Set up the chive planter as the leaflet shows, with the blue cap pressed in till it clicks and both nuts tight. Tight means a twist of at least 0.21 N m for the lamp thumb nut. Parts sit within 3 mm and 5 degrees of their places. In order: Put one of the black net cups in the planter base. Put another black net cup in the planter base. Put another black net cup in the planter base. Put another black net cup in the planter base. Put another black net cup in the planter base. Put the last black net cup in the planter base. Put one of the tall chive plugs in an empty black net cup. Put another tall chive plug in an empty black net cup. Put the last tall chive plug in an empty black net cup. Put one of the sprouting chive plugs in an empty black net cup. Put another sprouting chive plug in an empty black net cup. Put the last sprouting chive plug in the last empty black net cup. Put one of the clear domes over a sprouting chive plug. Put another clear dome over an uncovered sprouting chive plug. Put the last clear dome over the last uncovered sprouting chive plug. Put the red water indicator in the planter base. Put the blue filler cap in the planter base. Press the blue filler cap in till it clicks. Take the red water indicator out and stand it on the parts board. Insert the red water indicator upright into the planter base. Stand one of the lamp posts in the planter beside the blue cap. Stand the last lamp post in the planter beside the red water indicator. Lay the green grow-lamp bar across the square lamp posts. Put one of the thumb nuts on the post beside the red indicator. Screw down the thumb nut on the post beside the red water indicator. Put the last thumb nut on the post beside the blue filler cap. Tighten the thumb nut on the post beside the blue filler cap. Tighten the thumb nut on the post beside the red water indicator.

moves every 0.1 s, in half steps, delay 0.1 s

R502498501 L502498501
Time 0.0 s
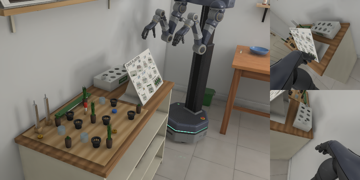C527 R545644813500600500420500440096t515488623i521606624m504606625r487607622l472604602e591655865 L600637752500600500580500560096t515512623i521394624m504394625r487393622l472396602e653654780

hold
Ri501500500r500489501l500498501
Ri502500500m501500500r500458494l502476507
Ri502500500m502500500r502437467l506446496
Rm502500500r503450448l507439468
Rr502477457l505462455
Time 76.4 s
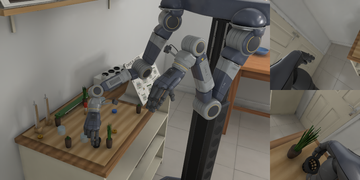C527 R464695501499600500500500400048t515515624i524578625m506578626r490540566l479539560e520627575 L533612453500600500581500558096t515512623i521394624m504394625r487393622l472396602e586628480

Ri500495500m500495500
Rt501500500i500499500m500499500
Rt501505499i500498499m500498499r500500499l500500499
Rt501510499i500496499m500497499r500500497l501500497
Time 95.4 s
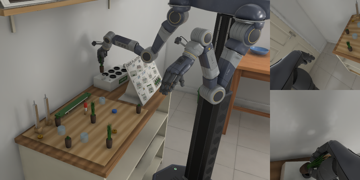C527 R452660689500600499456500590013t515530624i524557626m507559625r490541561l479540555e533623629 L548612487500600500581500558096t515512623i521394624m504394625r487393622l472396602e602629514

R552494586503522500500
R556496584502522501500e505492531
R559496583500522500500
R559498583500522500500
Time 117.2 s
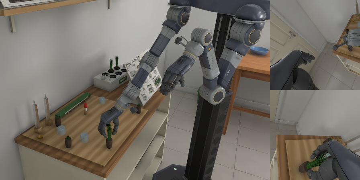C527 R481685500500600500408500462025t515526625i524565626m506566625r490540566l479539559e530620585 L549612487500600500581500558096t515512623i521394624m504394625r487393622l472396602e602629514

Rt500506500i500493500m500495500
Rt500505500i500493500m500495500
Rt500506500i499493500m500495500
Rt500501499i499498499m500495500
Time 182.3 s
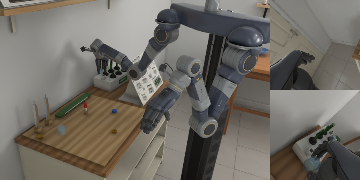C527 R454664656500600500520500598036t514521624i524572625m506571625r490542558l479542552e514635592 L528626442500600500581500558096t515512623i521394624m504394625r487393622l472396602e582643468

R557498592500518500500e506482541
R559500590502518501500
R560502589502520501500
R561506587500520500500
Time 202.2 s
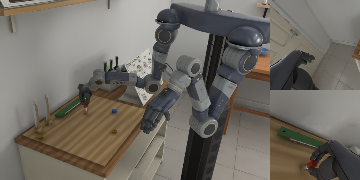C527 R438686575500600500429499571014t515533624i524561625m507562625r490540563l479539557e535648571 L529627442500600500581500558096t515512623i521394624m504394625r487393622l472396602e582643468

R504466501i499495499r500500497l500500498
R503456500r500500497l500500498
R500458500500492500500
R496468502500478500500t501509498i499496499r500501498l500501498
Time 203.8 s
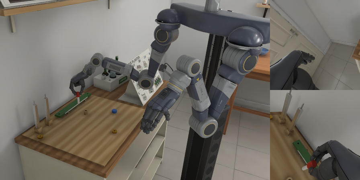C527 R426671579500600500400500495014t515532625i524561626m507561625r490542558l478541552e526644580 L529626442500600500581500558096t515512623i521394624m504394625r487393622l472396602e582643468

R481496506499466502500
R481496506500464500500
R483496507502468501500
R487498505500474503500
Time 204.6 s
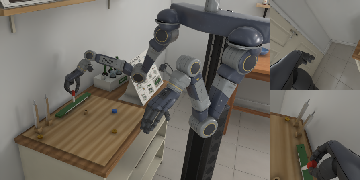C527 R420671581499600500408499462014t515532625i524561626m507561625r490542558l478541552e518639587 L528626442500600500581500558096t515512623i521394624m504394625r487393622l472396602e582643468

R503494500 L504494498
R503480500e498480506 L503482500e500482500
R503462500e498462506 L503466500e502464501
R504452501e498454503 L504454501e498456499
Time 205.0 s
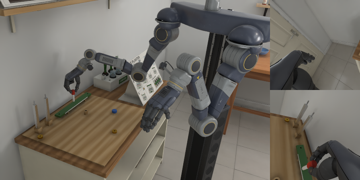C527 R420666581499600500408499462014t515532625i524561626m507561625r490542558l478541552e518635588 L528622442500600500581500558096t515512623i521394624m504394625r487393622l472396602e582639468

R506450499e497456500 L504450501e490454503
R503450500e496456499 L503452500e492456504
R501460498e497458500 L503464500e507460497
R503478500e500468500 L504480498e514474498
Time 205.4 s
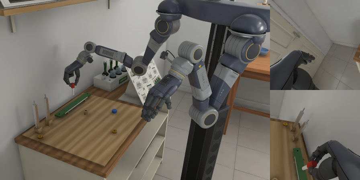C527 R420656581499600500408499462014t515532625i524561626m507561625r490542558l478541552e517625588 L528612442500600500581500558096t515512623i521394624m504394625r487393622l472396602e581630468

hold
hold
L503498500
hold
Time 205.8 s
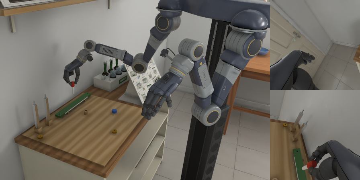C527 R420656581499600500408499462014t515532625i524561626m507561625r490542558l478541552e518624588 L529612442500600500581500558096t515512623i521394624m504394625r487393622l472396602e582628468

hold
B497499498
B488496490
R504496501500500500500 B475491480
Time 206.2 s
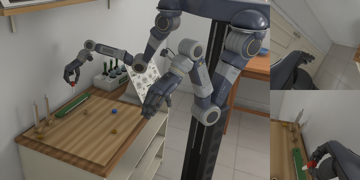C527 R421656584499600500407500463014t515532625i524561626m507561625r490542558l478541552e520624591 L528612443500600500582500557096t515512623i521394624m504394625r487393622l472396602e583628470

B462487471
B452485464
B446483459
B444482457
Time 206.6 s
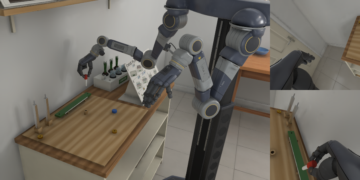C527 R441656621499600500404499473014t515532625i524561626m507561625r490542558l478541552e539624615 L533611469500600500588500548096t515512623i521394624m504394625r487393622l472396602e589629489

B446483458
B450484461
B458486467
B469490476
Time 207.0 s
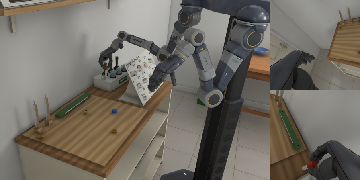C527 R467655657499600500401499485014t515532625i524561626m507561625r490542558l478541552e563624639 L540611495500600500593500537096t515512623i521394624m504394625r487393622l472396602e598628508

B481494485
hold
hold
hold
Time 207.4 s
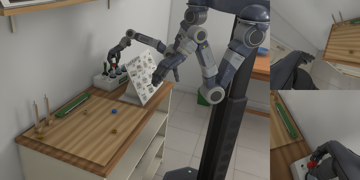C527 R474655664499600500401499487014t515532625i524561626m507561625r490542558l478541552e569624644 L542611501500600500594500535096t515512623i521394624m504394625r487393622l472396602e600628512

hold
hold
hold
L509496503
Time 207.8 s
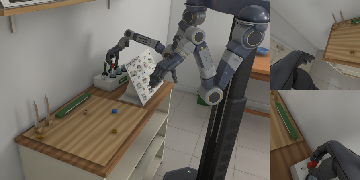C527 R473656664499600500401499487014t515532625i524561626m507561625r490542558l478541552e569624644 L541611500500600500594500535096t515512623i521394624m504394625r487393622l472396602e600628512

hold
hold
hold
R492502504500490500500
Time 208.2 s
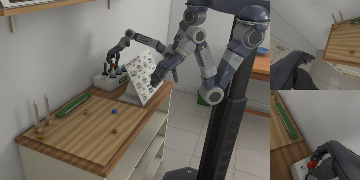C527 R473656663499600500401499487014t515532625i524561626m507561625r490542558l478541552e569624644 L541612500500600500594500535096t515512623i521394624m504394625r487393622l472396602e600628512

R485508512500480500500
R484518515500474500500 L506498502
R485528512500470500500
R487532506500468500500
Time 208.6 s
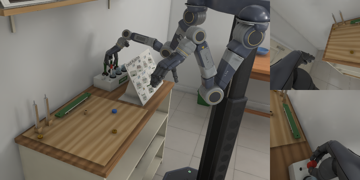C527 R469660666500600500405500469014t515532625i524561626m507561625r490542558l478541552e563619649 L541611501500600500594500535096t515512623i521394624m504394625r487393622l472396602e600628512

R493532502502470501500
R497526501502476501500
R502518501500482500500t501509497m499497499
R504508499
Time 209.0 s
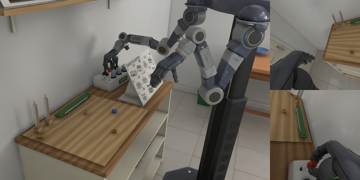C527 R467666667500600500413500451014t515532625i524561626m506561625r490542558l478541552e558615651 L541612500500600500594500535096t515512623i521394624m504394625r487393622l472396602e600628512

R504502499499498502500
hold
hold
R500514500497500497500
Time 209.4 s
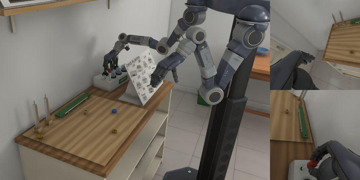C527 R467667667500600500413500450014t515533624i524561626m506561625r490542558l478541552e558615651 L541611500500600500594500535096t515512623i521394624m504394625r487393622l472396602e600628512

R500528500493500495500
R500532500494500498500
R502534501
R504540499
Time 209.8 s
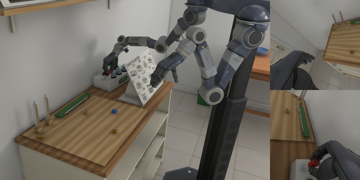C527 R467674667502600496413500450013t516533624i524561626m506562625r490542558l478541552e555613651 L541611500500600500594500535096t515512623i521394624m504394625r487393622l472396602e600628512

R504538499
R503534497
R503526499t499502499m501497499
R505516498t499502500
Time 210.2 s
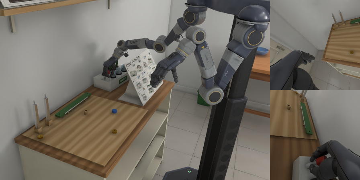C527 R467681667502600496413500450005t516539623i524558625m506559625r490542558l478541552e553612650 L541611500500600500594500535096t515512623i521394624m504394625r487393622l472396602e600628512

hold
Rm500498500
R503500499t501504499
Ri499498500
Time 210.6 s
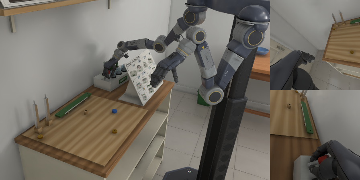C527 R467682667502600496413500450005t515538623i524558625m507559625r490542558l478541552e552612650 L541611500500600500594500535096t515512623i521394624m504394625r487393622l472396602e600628512

hold
Rt500503499
Rt500501500i500499500m500499500
R503498499t500499500i501501500m500501500
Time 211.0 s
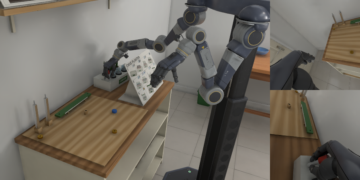C527 R467682667502600496413500450005t516538623i523558625m506559625r490543558l478541552e552612650 L541611500500600500594500535096t515512623i521394624m504394625r487393622l472396602e600628512

R503496499t500498500i500503500m500503500
R503492499t500497500i500504500m500504500
R503478499t500496500i500505500m500505500
R504464495500502500500t500487501i500512500m500511500r500498503l500499503
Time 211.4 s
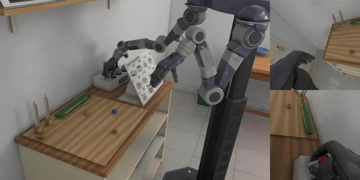C527 R467680667502600496413500450013t515535624i524562625m506563625r490543558l478541552e553612650 L541611500500600500594500535096t515512623i521394624m504394625r487393622l472396602e600628512

R501460481500508500500t500485501i500512500m500511500r500498505l500499504
R494462464500516500500m500509500r500500504l500499503
R487468438500524500500m500504500r500500504
R483476417502530501500r500500502l501500502e527532467
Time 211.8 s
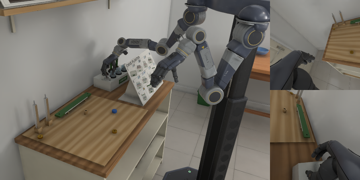C527 R465673659502600496408500461038t515521625i524574625m507574625r490541563l478540556e559618647 L541611500500600500594500535096t515512623i521394624m504394625r487393622l472396602e600628512

R484486405502532501500t500499500r500500502e525532462
R486492403500534500500r500500502
R492496401500534500500l500500502
R497500403502534501500
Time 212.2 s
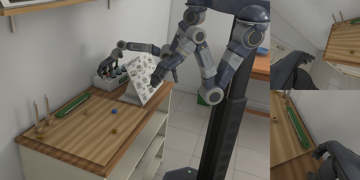C527 R461671638501600497401500485039t515520624i524574625m507574625r490541565l479540558e563625637 L541612500500600500594500535096t515512623i521394624m504394625r487393622l472396602e600628512

R506504402502534501500r500499501
R512506402500534500500l500499501
R520510405500534500500
R527514408502534501500
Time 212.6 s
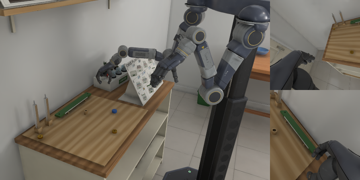C527 R463673617500600498401501511040t515520624i524574625m507574625r490540566l478539560e567629628 L541611500500600500594500535096t515512623i521394624m504394625r487393622l472396602e600628512

R537518411502534501500
R542522415500534500500
R545526418500534500500
R548532422503534499500
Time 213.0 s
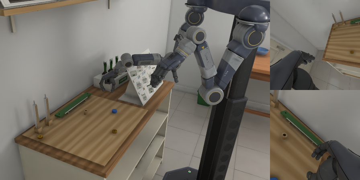C527 R472678598500600499407500536040t515520624i524574625m507574625r490540566l478539560e570631620 L541611500500600500594500535096t515512623i521394624m504394625r487393622l472396602e600628512

R548540428503532499500e488496481
R543548435500532500500e481494482
R532550454500528500500
R520546475500522500500
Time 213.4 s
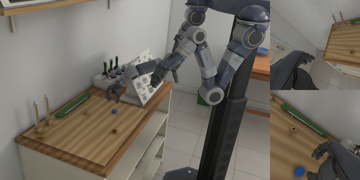C527 R481688584500600501417499556040t515520624i524574625m507574625r490540566l478539560e567630616 L541612500500600500594500535096t515512623i521394624m504394625r487393622l472396602e600628512

R510528491
hold
hold
hold
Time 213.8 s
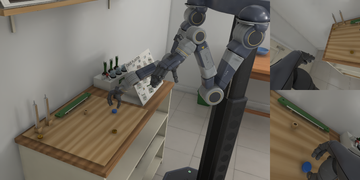C527 R481692583500600500420500561040t515520624i524574625m507574625r490540566l478539560e566630614 L541611500500600500594500535096t515512623i521394624m504394625r487393622l472396602e600628512

R503498499
hold
R500510500
R502530501
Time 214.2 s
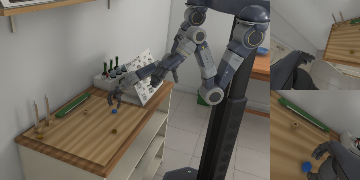C527 R481693582500600500420500560040t515520624i524574625m507574625r490540566l478539560e565629614 L541611500500600500594500535096t515512623i521394624m504394625r487393622l472396602e600628512

R502540501
R502538501500502500500
R502526501
R502510501
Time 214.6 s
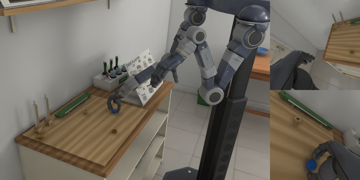C527 R481701582500600500421500561040t515520624i524574625m507574625r490540566l478539560e564629613 L541612500500600500594500535096t515512623i521394624m504394625r487393622l472396602e600628512

R502502501
hold
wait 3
R501498503
hold
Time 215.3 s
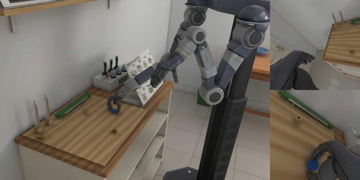C527 R481701582500600500421500561040t515520624i524574625m507574625r490540566l478539560e564629613 L541612500500600500594500535096t515512623i521394624m504394625r487393622l472396602e600628512

hold
hold
Rt500505500i500495500m500495500
hold
Rt500505500i500495500m500495500
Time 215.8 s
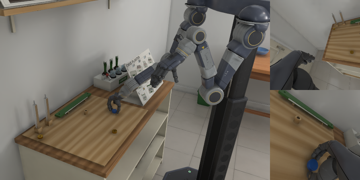C527 R481701583500600500421500561032t515523625i524570625m507571625r490540566l478539560e564629613 L541611500500600500594500535096t515512623i521394624m504394625r487393622l472396602e600628512

Rt500505500i500495500m500495500
Rt500504500i500495500m500495500
Rt500499500i500499500m500495500
Rt500503499i500498499m500499499
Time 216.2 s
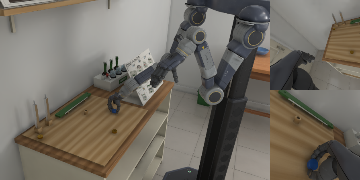C527 R481701583500600500421500561027t515525625i524567626m507566626r490540566l478539560e564629613 L541611500500600500594500535096t515512623i521394624m504394625r487393622l472396602e600628512

Rt500509498i500497499m500498499r500500498l501501498
R502492501t500508498m500500499r500500497
R502478501l501500497
R502454505500504500500t501505499m500498499r500500497l500500498
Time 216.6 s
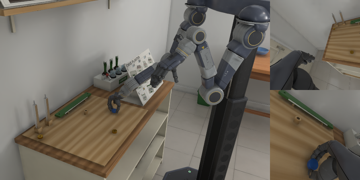C527 R481699583500600500421500561026t515527624i524567625m507567625r491540564l479539558e564629613 L541612500500600500594500535096t515512623i521394624m504394625r487393622l472396602e600628512

R501428509500510500500r500500497l500500498
R499414521500514500500t501505499i499496499l500501498
R497410537500516500500t501506499m500497499r499501498l500501498
R496412552500516500500t501507499r499501498l500501498
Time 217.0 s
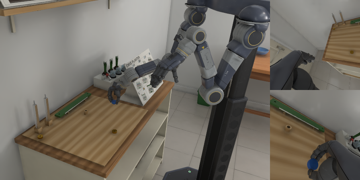C527 R481681587500600500427500568026t515526624i524567625m507567625r490540561l479540555e566630615 L541611500500600500594500535096t515512623i521394624m504394625r487393622l472396602e600628512

R495418566500518500500r500501498l500501498
R494428574500518500500r500501498
R491436582500518500500
R491444588501518498500e488494521
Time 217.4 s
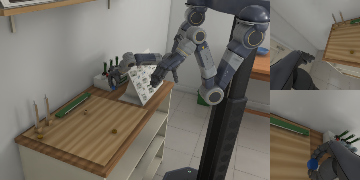C527 R479665604500600499437500578026t515526624i524567625m507567625r490541558l478541553e566630617 L541611500500600500594500535096t515512623i521394624m504394625r487393622l472396602e600628512

R494452592501516498500r500501499l500500499e489494524
R495460596502516501500
R498468599502518501500
R500476600500518500500
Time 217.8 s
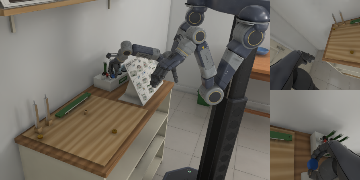C527 R477656625500600500448500585026t515526624i524567625m507567625r490542558l478541552e565629622 L541611500500600500594500535096t515512623i521394624m504394625r487393622l472396602e600628512

R501482601500518500500
R505488602502518501500
R509494603502518501500
R513498605500518500500
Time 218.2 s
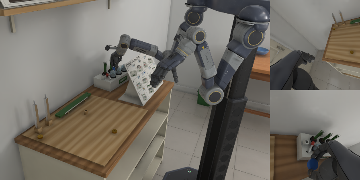C527 R478654648500600500460500592026t515526624i524567625m507567625r490542558l478541552e564628626 L541611500500600500594500535096t515512623i521394624m504394625r487393622l472396602e600628512

R515498604500516500500
R519498601502516501500e498494529
R521498599502518501500
R527498600500518500500
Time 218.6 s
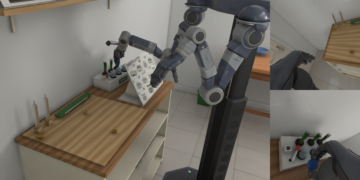C527 R481654671501600500472500596026t515526624i524567625m507567625r490542558l478541552e563626632 L541611500500600500594500535096t515512623i521394624m504394625r487393622l472396602e600628512

R529498600501518503500
R532500599502518501500
R533498597502516501500
R536504594500516500500
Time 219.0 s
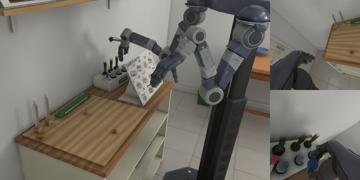C527 R488654694500600500485500599026t515526624i524567625m507567625r490542558l478541552e562624637 L541611500500600500594500535096t515512623i521394624m504394625r487393622l472396602e600628512

R538514593500518500500
R539526591502518501500
R537538586502518501500
R535550579502518501500
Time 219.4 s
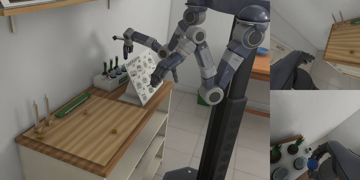C527 R495660714500600499499501600026t515526624i524567625m507567625r490542558l478541552e561621644 L541611500500600500594500535096t515512623i521394624m504394625r487393622l472396602e600628512

R532564569502516501500
R524572551502516501500
R515570529502514501500
R510552512502510501500
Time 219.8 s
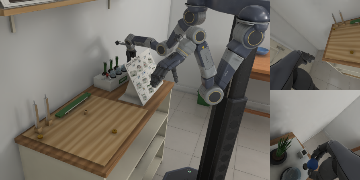C527 R500676726500600499511501599026t515526624i524567625m507567625r490542558l478541552e558617649 L541611500500600500594500535096t515512623i521394624m504394625r487393622l472396602e600628512

R506522502
hold
R503498497
hold
